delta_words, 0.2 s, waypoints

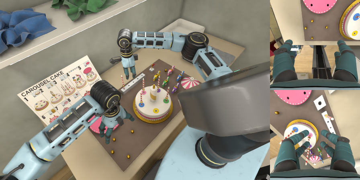R -64 578 569, 1 100 -1, -25 1 97, 30, tips 18 -23 131, 19 23 131, -19 23 131, -19 -23 131. L -103 545 239, 0 100 0, 72 0 69, 112, tips 19 66 131, 19 -66 131, -19 -66 131, -19 66 131. Base. Camera 1664, -5 79 61, 100 6 0

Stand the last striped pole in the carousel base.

R left 36 down 30 away 50 tipaway 1 open 1t500500500i500501500m500500500r500500500 L near 1 tipaway 0 B499500500
